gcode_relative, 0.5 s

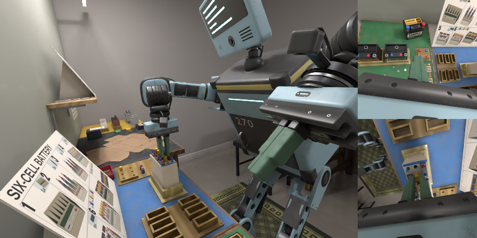R 487 -68 159, 0 0 -100, 100 1 0, 12. L 496 342 284, 69 -17 -70, -24 -97 0, 0. Base. Camera 675 485 408, -41 -88 -22, -89 44 -10

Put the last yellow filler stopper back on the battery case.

T1 G91 G1 X31.9 Y-56.2 Z12.3 A0.0 B0.0 C0.0 S23.0
T2 G91 G1 X0.0 Y0.0 Z0.0 A0.0 B0.0 C0.0 S0.5
